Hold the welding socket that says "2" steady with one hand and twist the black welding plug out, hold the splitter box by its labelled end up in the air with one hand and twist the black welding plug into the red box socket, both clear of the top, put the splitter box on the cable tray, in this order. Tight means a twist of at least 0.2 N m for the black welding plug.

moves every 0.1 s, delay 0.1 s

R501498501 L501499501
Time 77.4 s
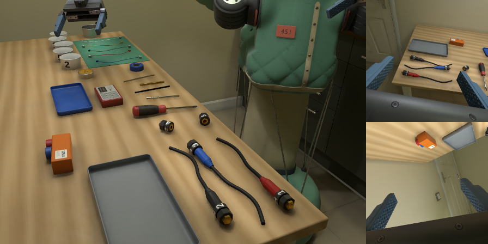C529 R424564496495541409599492491110e452501664 L585536433419539457458513590110e707613448

R502499499499498501500 L497501502501495500500
R505500495498494503500 L492504503502488501500
R506502493497492504500 L487505504502483501500
R506502493496491503500 L486506505502482500500
R507502493496491503500 L487506505502482500500
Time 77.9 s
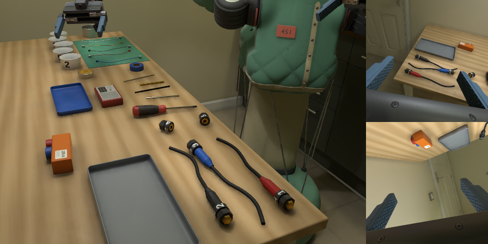C529 R425565494500539408600496498110e448509665 L582538434426539446445510583110e702612446

R508501492497491504500 L488506505502482501500e475486488
R508501492497491504500 L488507504502482501500e482476487
R508501492496490504500 L488508504502481501500e483468486
R507502492496490504500 L486509503503482501500e482465486
R507503492496490504500 L485510502503483501500e479466488
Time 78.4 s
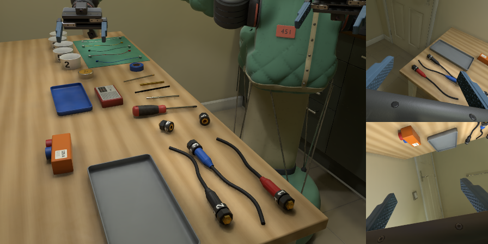C529 R429567489516532407598503518110e440531665 L573543436450541424418506557110e691601439

R509503491496489505500 L484511500503482500500e477468487
R510502491495488506500 L483513498503482500500e472468489
R509503491495488505500 L483515496503483501500e475470491
R508503491496489504500 L483514496502485501500e481460492
R508503491496489505500 L484513496502487500500e490442492
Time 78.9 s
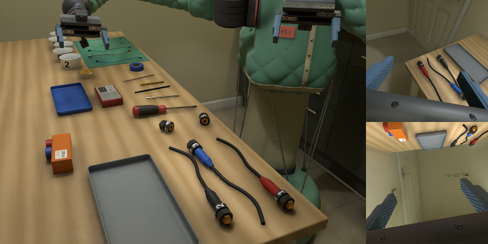C529 R433569484533527409592514537110e433550660 L563551434477545414404502527110e679583433

R510503491495488506500 L482516494503486500500e487429494
R511503490495486506500 L479519490504485501500e478432498
R510504489494485506500 L477521487503485501500e472447500
R510506488494485506500 L476524484503486501500e469462501
R510505488494485506500 L476525482504488501500e467468503
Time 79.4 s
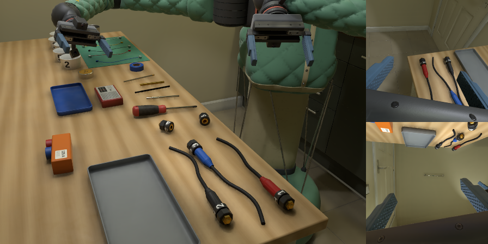C529 R437573478552523418578528556110e426561650 L551562429500548412400501500110e670550431

R512505488494484507500 L475526481504489501500e463464506
R512505490494484507500 L475526479503490501500e462464508
R511505490494484506460 L474527477503491501460e461464510
R509505490495485506460 L474527476503493501460e461469511
R510505489495485506460 L474527474503495501460e459475512
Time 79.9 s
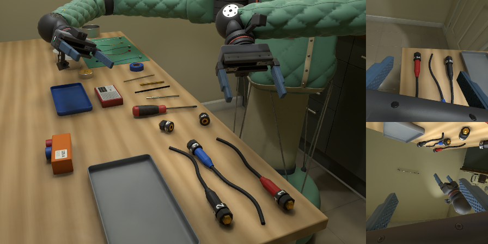C529 R442577471571522433554543572095e420565635 L537578416517553417402500480106e652530435

R510505490494485506472 L475528472502496501460e463496507
R510506490494486507500 L475529471502496501475e465518502
R510506490494486507500 L474531470502497501500e466529500
R510505490495485506500 L474530469502498501500e466531501
R509505490495485506500 L474530469502498501500e467534502
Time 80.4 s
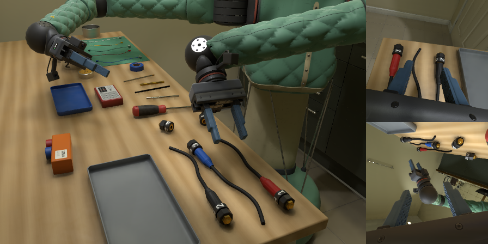C529 R447581465584526452527556578056e415563619 L523594400524556421404500471048e634529438

R508505491495486506500 L476527472502499501500e467533503
R506502496497491504500 L485517483501500501500e476523503
R503499500 L495505496e487512502
Le493507501
hold
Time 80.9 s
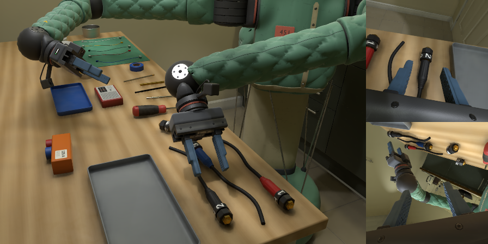C529 R449583462589529465510562578056e412562608 L514604390525558423405500469048e623538439

hold
hold
L502512494
L504524489
L505529487
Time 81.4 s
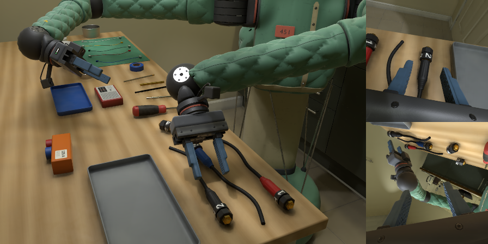C529 R449583462589529465510562578056e412562607 L514608388525558423405500469048e624540439

L505526489
L504520492
R501498501 L503514495
L502505498
hold
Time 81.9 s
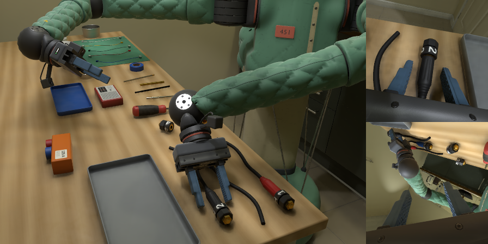C529 R449583462589529465510562578056e412562608 L516619383525558423405500469048e623548438

L501499500500500500460
L501499500501500500460
L501499500500501500460
hold
L502499501500500500500
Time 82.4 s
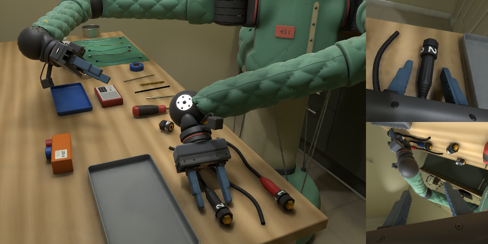C529 R449583462589529465510562578056e412562607 L516619383524558422405500470048e623548438

hold
hold
L501499500500500500468
hold
hold
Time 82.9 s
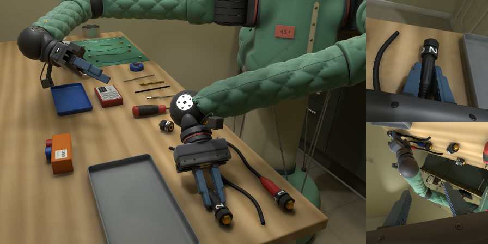C529 R449583462589529465510562578056e412562607 L516619383524559423405500470020e624548438

hold
hold
R510499487498497502500 L501485501
R518500473497493503500 L501471501
R523500467497492503500 L502465500
R523501467496492504500 L502467501501501498500
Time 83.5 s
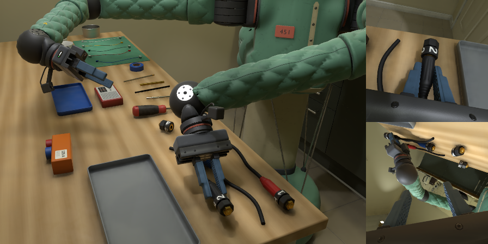C529 R453584454590531470503564577056e411561599 L516612383524559423405500470020e624545438

R523500466496491504500 L502471502501503496500
R525500463496490504500 L501475502501505494500e494487504
R527500460496490504500 L502483501502507491500e492487505
R528500458496490505500e508492434 L502486502503509488500e493489505
R528501458496490505500e512492433 L502490502504510487500
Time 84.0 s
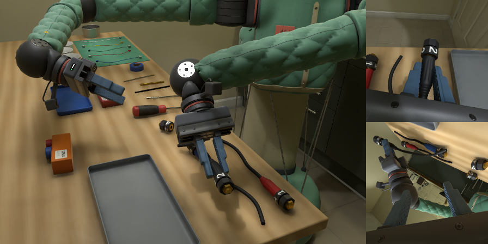C529 R466585434592536484485569571056e411557572 L516600383524558422403512479020e625535439

R530500457495489505500 L502491503504511486500
R530501457495489505500 L502493503504511486500
R530501456495489505500 L502493503504512486500
R530501456495489505500e528495429 L502493502504512485500
R529501457496489506500 L502493502503511486500
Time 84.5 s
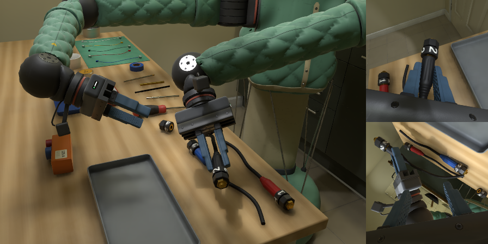C529 R481586409590543500465572560056e419554539 L517597384523558422408538501020e625528440

R529499456495489506500 L501492503504512486500
R529501456495489505500 L502493503504512485500
R528502459496489505500 L503494502504511486500
R529502459496489505500e549500437 L502493503504511486500
R529502463496491505500 L502493502503510488500
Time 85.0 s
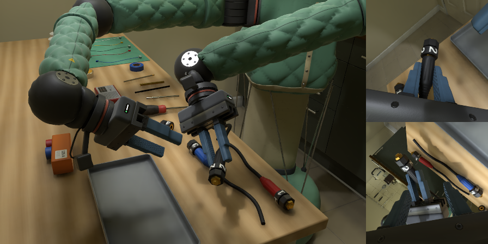C529 R495588385584552516447572545056e436552507 L517595384522557421424561523020e625522442

R527503470496492504500 L502494502503508490500
R524506481497494503500 L501495502502506492500
R525510490498496502500 L500496502501504494500
R523513499
R521513504e510508490 L501498502
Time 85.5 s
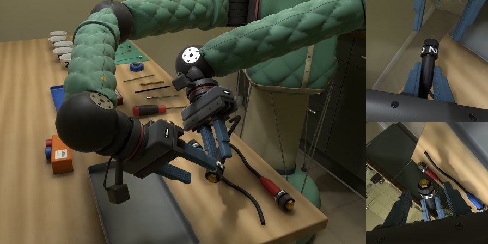C529 R509592373579557523438571534056e453551488 L517593385521557420438571534020e625518444

R513506504e508506492
L502498501
hold
hold
R501498501 L501498501
hold
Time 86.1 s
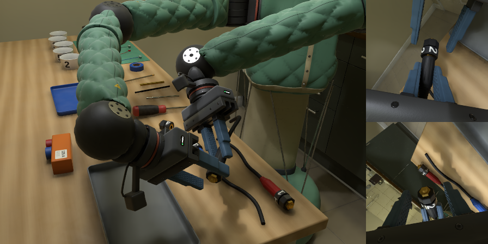C529 R513596374579557522438571534056e453552488 L518593385521557420438571534020e625518444

R502497502 L502497502
R502496502 L502496502
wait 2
L501498501
hold
R502498502
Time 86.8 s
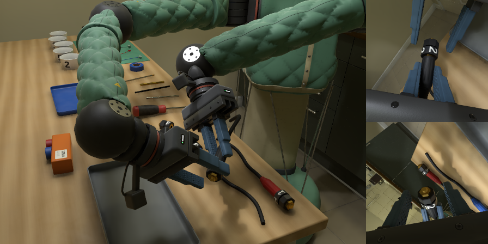C529 R513595374579557522438571534056e453552488 L518593385521557420438571534020e625518444

R503498503500499501500
R504497503500498501500
hold
R502498501
R501499501500500500460
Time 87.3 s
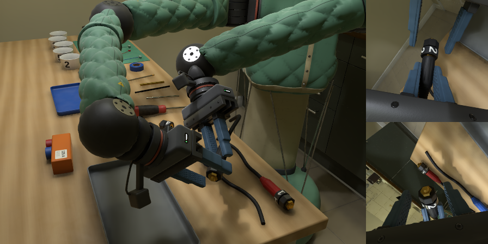C529 R514595375578558524437570533056e453552488 L518593385521557420438571534020e625517444

R501499501500500500460
R501498501500500500460
R501497501500500500460
R502498501500500500472
hold
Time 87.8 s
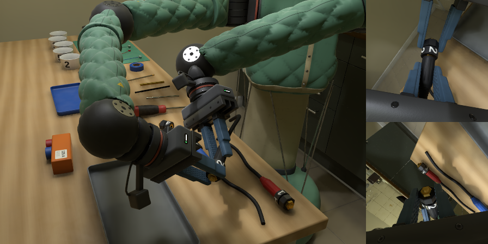C529 R514595374578558524437571533026e453552488 L518593385521557420438571534020e625518444

hold
L501498502502500505500
L501498502504498513500
L501498502506497517500
L501498502506497518500
L500498502506497519500
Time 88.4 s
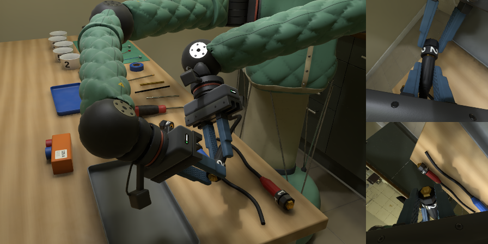C529 R514595375578558524437570534026e454552487 L518593385516562423430562536020e631520441

L500498502506497519500
L500498502506497518500
L500498502506497518500e518519492
R501498501 L500498502506497518500
L501497502506497518500
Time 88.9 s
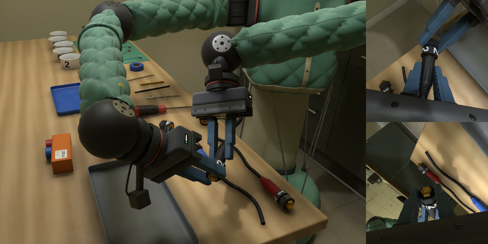C529 R514595374578558524438571534026e453552488 L517593385495574432411527537020e644527436

L501498502506497517500
L501498502506497517500
L500498502506497517500
L500497502506497518500
L501498502506497518500
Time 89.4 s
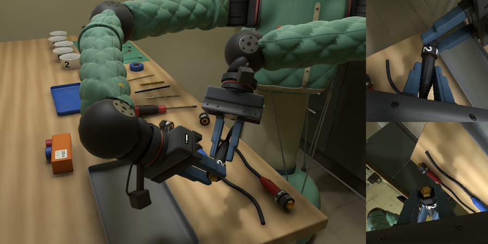C529 R514595375578558524438571533026e453552488 L517593385474576440406493533020e657537433

L501497502506498517500e516527496
L501497502506497518500
L500497502506497518500
L501498502506497518500e514531498
L501497502506497518500
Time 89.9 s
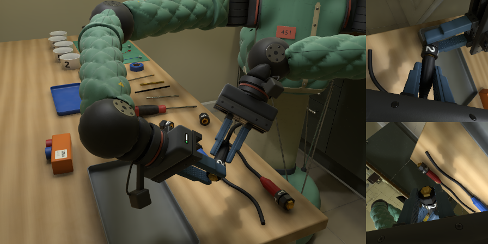C529 R514595375578558524437570533026e453552488 L517593386452570447412459525020e669550431

L501497502506497518500
L501497502506497517500
L501497501506497517500e512534502
L501497502506497518500
L501497502506497518500
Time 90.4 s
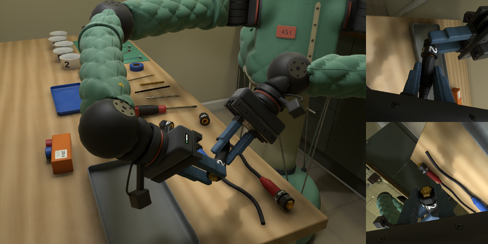C529 R515595374578558524438571534026e453552488 L516593386434557452430430514020e678565431

L501498502506497518500e506537504
L501497501506497517500
L501497502506497517500
L501497502506497518500
L502498503506497518500
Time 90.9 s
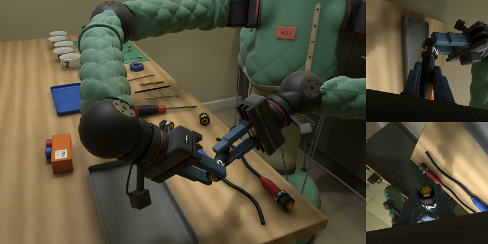C529 R515595374578558524437570533026e453552488 L516592386421539453456410501020e683585434

L503497504504498513500
L503497506
L502497506
L502498503500500500500e499496499
Le498496499
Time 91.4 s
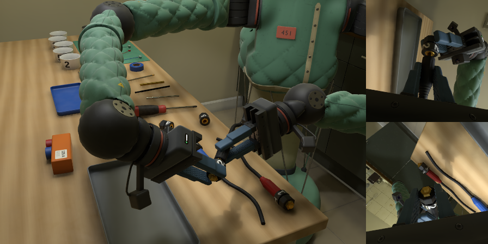C529 R514595374578558524438571533026e453552488 L516592387416526453473404495020e684601438

hold
hold
hold
L503497507
L505496513
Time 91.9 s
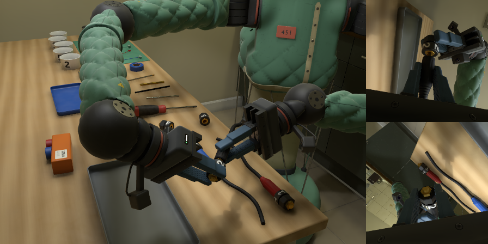C529 R514595374578558524438571534026e453552488 L517592388416527453473404494020e685600438

R501499502499499502500 L506496515500501500500
R503501502500498505500 L505496514501502500500
R504503502500496508500 L503495513501503500500e504493498
R504506502500495511500 L502495513501505501500e503489497
R504507502501494513500 L502495512502506501500
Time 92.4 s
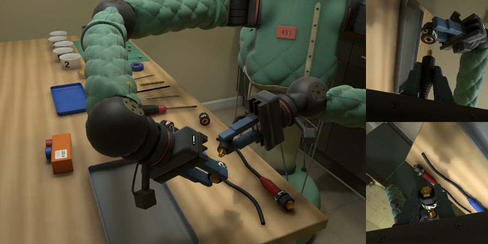C529 R515597375572564527430565530026e455550486 L519590395414527456473404495020e688601438

R505507502501493515500 L502495511503506500500
R505509503501492516500 L501494511502506500500
R505509503501492517500 L500495511502507501500
R505509503500492517500e529489479 L500495511502507501500
R505508502500492517500 L501494511503507501500
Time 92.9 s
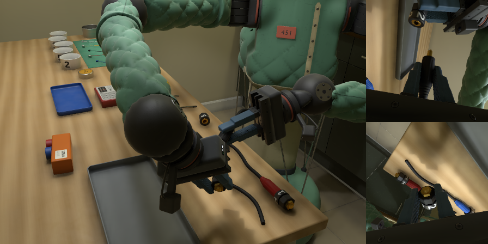C529 R517602376547580537412542521026e463544480 L519589400410527467473404494020e691594437

R504507502501492517500 L502495512503507500500e504473495
R504508502501492517500 L502494511502507500500e505470495
R504508502500492516500 L501495510502507500500
R503508502500493514500 L501496510502506501500
R503510502501494512500 L501495509502505501500
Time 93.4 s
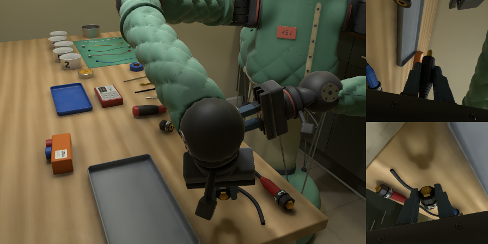C529 R519608376515589542401513507026e473536474 L519586405406528480473404493020e695582435

R503511501501495510500 L501497508502504500500
R503513501500496507500 L501496506501503500500
R501515501500498504500
R501517502 L500498503500501500500
R501516501500500501520
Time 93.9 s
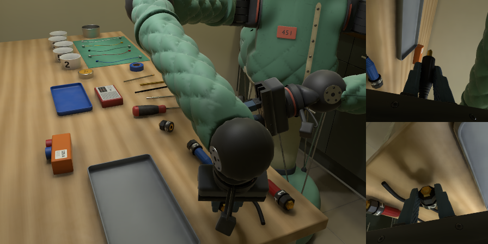C529 R519616376500590544400500501026e479536471 L519586407405527486473404492020e696576435

R500509501
R501502501
hold
hold
L501498502
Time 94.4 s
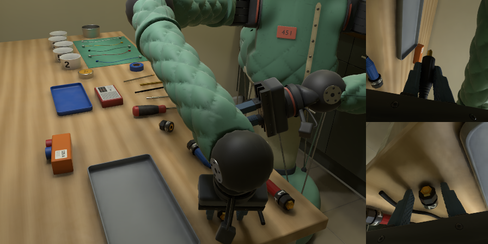C529 R520620376500590544400499501046e480539470 L519586407405528486473404492020e696575435

hold
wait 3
R501476498e513497494
R500456497500501500528e514487495
R496453500499504499500 L501498503
R490468507499508498500
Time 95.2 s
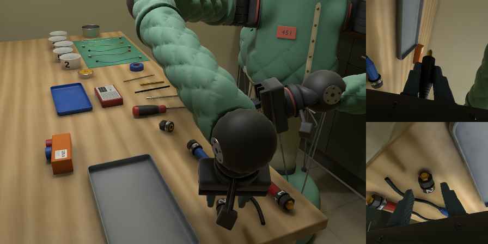C529 R519608375500590544400500502046e481534470 L519586407405528486473404492020e696575435

R484480512499512497500 L500499503500501500500
R480488516499515497500 L499499503
R478493519498517496500 L499499504501501500500e498494499
R477495520498518496500 Le498494499
R477496521498518496500 L501498504500501500500
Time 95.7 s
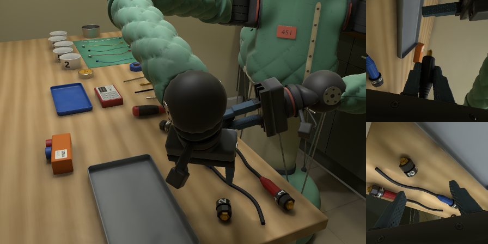C529 R509600382517591539404506528074e466529481 L519586408405528488473404492020e696574435

R477497521499518496500 L502498504
R476496521499518496500e473504525 L502498504501501500500
R476496520498518496500 L501499504501501500500
R477496520498518496500 L501498504500501500500
R476497520498518496500 L501498504500501500500
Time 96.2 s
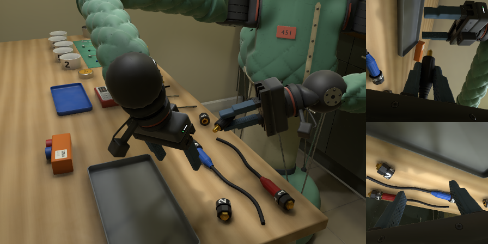C529 R496600393534590527419514558074e447529499 L519586409405528489473404492020e697572434

R476496520498518497500 L500498504500501500500
R475496520498519497500 L501499504501501500500
R476496520498518496500e479507529 L501498504501501500500
R475496519498518496500 L501498504500501501500
R475496519498518496500 L501498504500501501500
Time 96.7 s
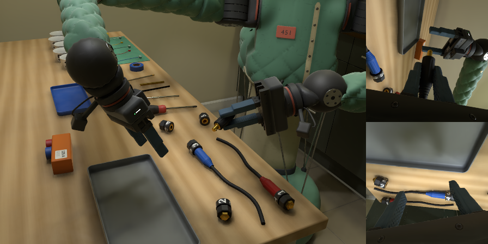C529 R484599403546588511442520579074e431532520 L519586410404528491473404492020e697571434

R476497520499518496500 L501499503500501500500
R475496520499518496500 L501498503501501500500
R474496519498518496500e485508533 L501498504501501500500
R474496519498518496500 L501498504500501500500
R475495519498518497500 L501498504500501500500
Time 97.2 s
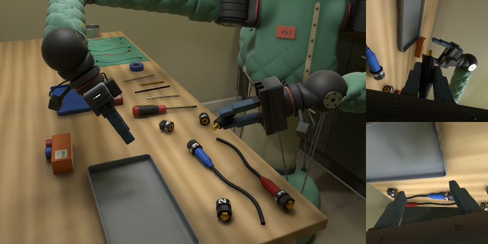C529 R468598414553584489477527594074e420536543 L519586411404528494473404492020e697571434

R476497519498518497500 L501499503500501500500
R476497517499518496500 L501499503501502501500
R477497514500518496500 L501498504
R479498510500518497500 L502498504501502500500
R482498506501518497500 L502498505500502500500
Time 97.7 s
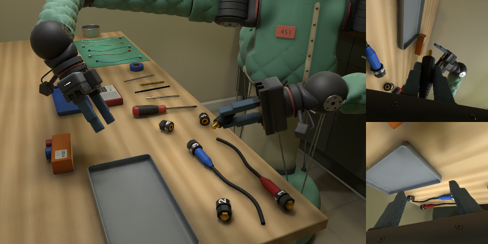C529 R455597422551580469512529595074e413543564 L519586412404527496473404491020e697573435

R484498503502518496500e499501508 L501499505501502500500
R486499500502517497500 L501498506501503500500
R487499498503518497500 L501498506501503501500
R488500497504518496500 L501498506501503501500
R488500496504518496500 L501498506501503500500
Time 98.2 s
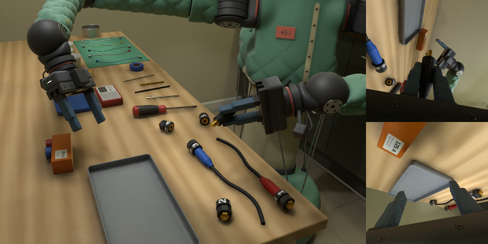C529 R446597423544579457544523587074e412545573 L519586414404527502473404491020e697577435

R488500496503518497500e500504495 L502498506501503500500
R489499496503518497500e500504495 L502497506501504501500
R488500497503518496500 L501498506501504501500
R488500497503518496500 L501499506501503500500
R488500497504518497500 L502498505501503500500
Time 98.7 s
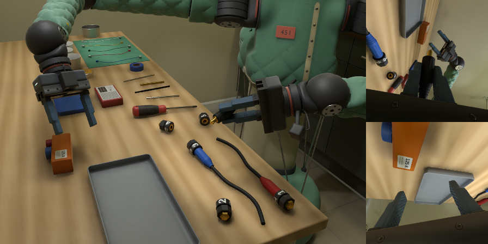C529 R439599420534579449572513568074e412547575 L519586417404526509473404491020e696584436

R488500497504518497500 L502498506501503500500
R488500497504518497500 L502498506501503501500
R487500497503518496500 L501498506501503501500
R488500497503518496500e501500489 L501499505501503500500
R489500497503516497500e501500489 L501498505501503500500
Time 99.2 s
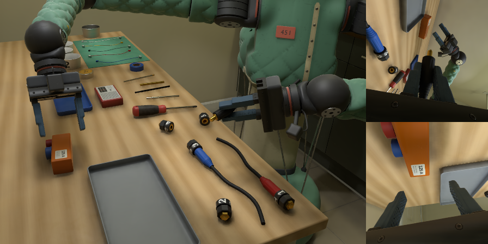C529 R432599418522581445590504543074e412546575 L520586420404525514473404491020e695589437

R494500499502510498500e501499490
Re501499491
hold
L501498502
R501500500
